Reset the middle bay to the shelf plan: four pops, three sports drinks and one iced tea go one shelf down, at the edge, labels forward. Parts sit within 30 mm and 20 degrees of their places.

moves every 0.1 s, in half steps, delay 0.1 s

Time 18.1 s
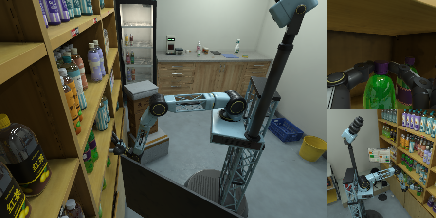C531 R394740513405480522523500597023t500475675i530610669m500522677r470610668e497644499

R500492502500500502500i500492504r500492505
Rr500493504
hold
R494496498i500495502
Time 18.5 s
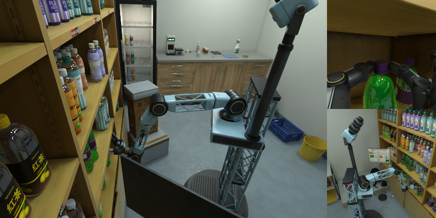C531 R394739513405480522523500597023t500475675i530599674m500522677r470600674e497644499

R486494498
R478494497
R474494497r500498500
R474494497
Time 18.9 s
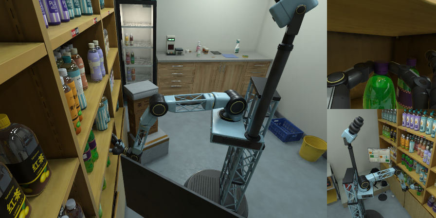C531 R391739513405480522523500597023t500475675i530595676m500522677r470598675e497644499

R474496497r500498501
R476498497500500502500
R476500497
R480504497
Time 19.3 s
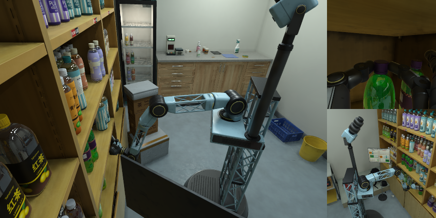C531 R386739512405479522523500597023t500475675i530595676m500522677r470596676e497647499

R490504500
R500510500
R502508500
R500506500
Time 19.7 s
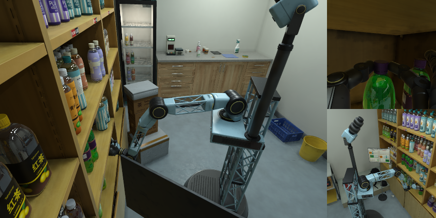C531 R383741512405479522523500597023t500475675i530595676m500522677r470596676e497650499

R500504500
R500506502
hold
hold
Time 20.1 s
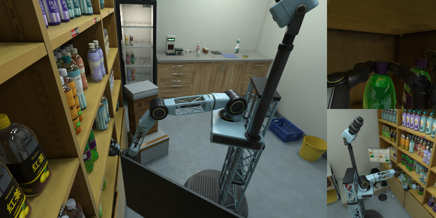C531 R383742512405478522523500597023t500475675i530595676m500522677r470596676e497651499

R502508500t500512496m500480493
R502510500t500501500m500499500
Rt500499500m500501500
hold
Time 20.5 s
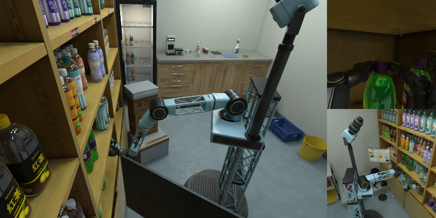C531 R383742512405478522523500597026t500474675i530595676m500523678r470596676e497652499

Rt500499499
Rt500499500m500500499
R500500500t500495500i500502499m500504500r500502499
Rt500490500i500515492m500510500r500515492
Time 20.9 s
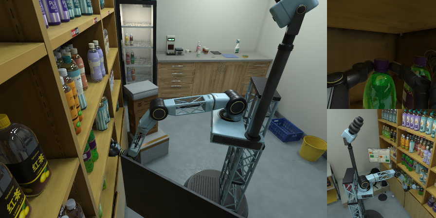C531 R383743512405479522523500597029t500473675i530595676m500525678r470596676e497652499

Rt500490500i500517491m500511500r500517490
Rt500494500i500516490m500507500r500516490
Ri500515489m500502500r500514490
R510500498t500497500i500513490m500502500r500512491
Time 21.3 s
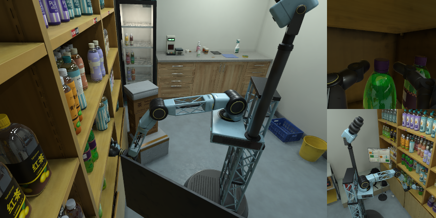C531 R383743512405479522523500597048t500463675i530613666m500535678r470614666e497652499

R526500495t500494500m500506500r500508493
R548500491t500491500m500509500r500504496e500480488
R572498492r500503497e501474482
R592498497i500501499r500503497
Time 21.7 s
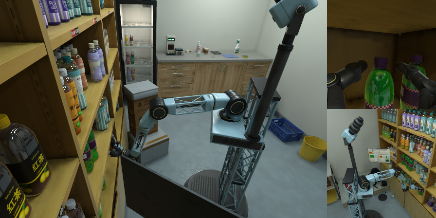C531 R390743511405479522523500597060t500457675i530624658m500541678r470621661e497650498

R606496503
R610488503498500500500
R608472493t500500501r500503497e502452488
R597448477500498500500e507434478
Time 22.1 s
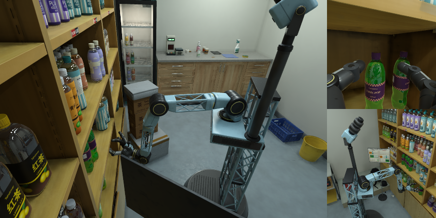C531 R411742510404481522522501598066t500454675i530624657m500544678r470620661e497642497

R581432460500496498500r500503497e511422474
R564422448500496496500r500503497e517410471
R546408439498496498500r500503497e523398467
R536406435498496498500r500503497
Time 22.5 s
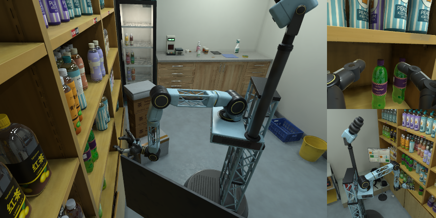C531 R427728502403483519519500598066t500455676i530624657m500544678r470618663e500626492

R526404431498496496500r500503497
R520404433500496496500
R516402430500496496500r500505496
R514404430500494496500r500506495
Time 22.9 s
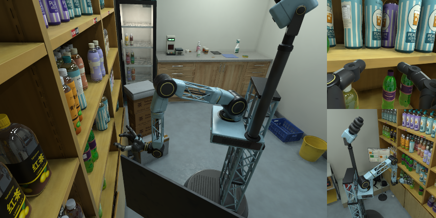C531 R432709488402487516517500599066t500455676i530624657m500544678r470616665e506605486

R512404428498494494500r500506495e551400482
R514404430498494494500r500505496e557400482
R514404428498496494500r500505496
R512404430500496494500r500504496
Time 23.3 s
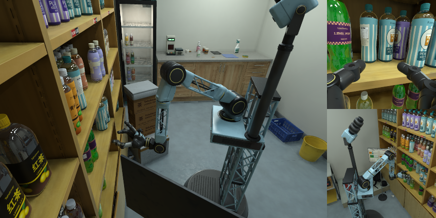C531 R435690473401491513513501599066t500455676i530624657m500544678r470621660e516585483

R510404430500494494500
R510406432500494494500r500503497
R506406432498494494500r500503497
R498408434498496494500
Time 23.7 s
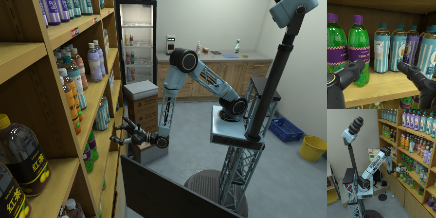C531 R436671459401495510510500600066t500455676i530624657m500544678r470621660e529567482

R490410436500496494500
R478418441500496494500r500503497
R464426449500494496500e540462503
R455444465r500503497
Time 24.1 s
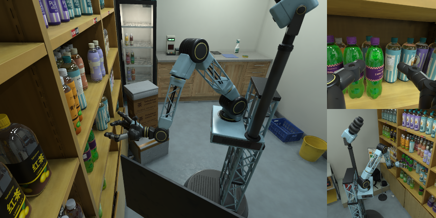C531 R433653446400499507507500600066t500455676i530624657m500544678r470620662e541554483

R455470481500498498500r500503497
R466488495r500503497
R482496499r500503497
Rr500503497
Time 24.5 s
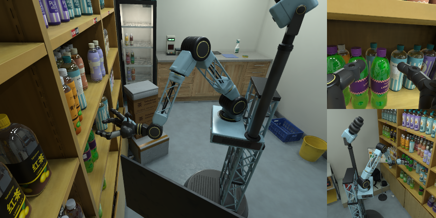C531 R425648443400500506506500600066t500455676i530624657m500544678r470617663e543552483

hold
Rr500505496
R498500502t500502500m500499501r500509492
R486500504t500505500m500495501
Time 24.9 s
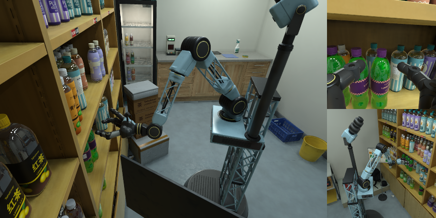C531 R425648443400500506506500600066t500455676i530624657m500544678r470617664e543552483

R468502503t500505500m500495500
R446502504t500505500m500495500
R434502504t500506500m500494500
R430502506500498500500t500506500
